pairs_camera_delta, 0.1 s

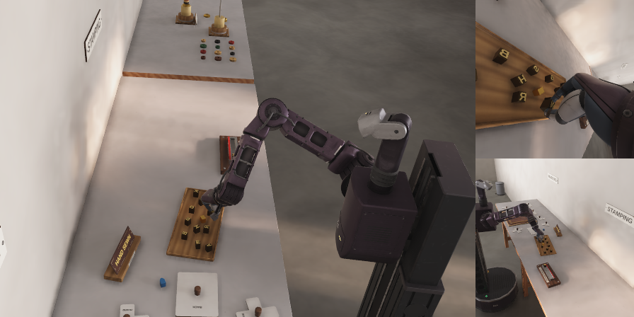R -80 175 1707, 12 63 77, -75 -45 49, 6, tips 13 26 104, 13 52 105, 6 37 55, -8 33 50, -17 33 45. Base. Camera 1983, 9 -81 -58

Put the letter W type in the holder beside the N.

position x=+10 y=-46 z=+18 rotation rx=+0.8 ry=-3.9 rz=-3.1 grip=-6 thumb thumb_x=+0 thumb_y=+7 thumb_z=-2 index index_x=+1 index_y=-6 index_z=-1 middle middle_x=+0 middle_y=+1 middle_z=-1 ring ring_x=-1 ring_y=+1 ring_z=-1 little little_x=+0 little_y=+1 little_z=-1 | base forward=+0 left=+0 turn_left=+0.0
